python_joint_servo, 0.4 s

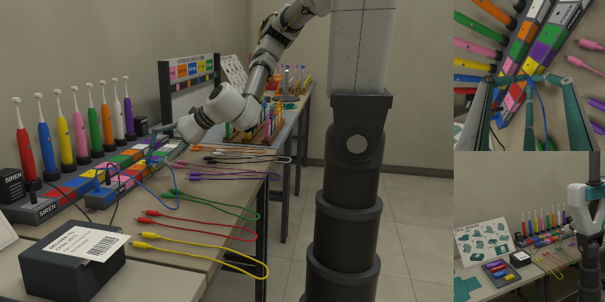R joints 64 57 -123 123 -16 -67 -65, 530 -207 50, 77 -1 -63, -63 1 -77, 10, tips 0 -12 198, 9 6 198, -10 6 198. Torso joints 433. Base. Camera 45 644 391, 28 -91 -31, -96 -29 -1
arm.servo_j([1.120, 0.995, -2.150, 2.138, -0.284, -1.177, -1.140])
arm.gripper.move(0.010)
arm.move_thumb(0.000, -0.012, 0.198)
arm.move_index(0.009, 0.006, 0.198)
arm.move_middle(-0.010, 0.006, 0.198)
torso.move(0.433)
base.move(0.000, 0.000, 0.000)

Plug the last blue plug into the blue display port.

arm.servo_j([1.285, 1.059, -2.080, 2.340, 0.097, -1.232, -1.172])
arm.gripper.move(0.000)
arm.move_thumb(0.000, -0.005, 0.196)
arm.move_index(-0.003, 0.001, 0.194)
arm.move_middle(0.003, 0.000, 0.193)
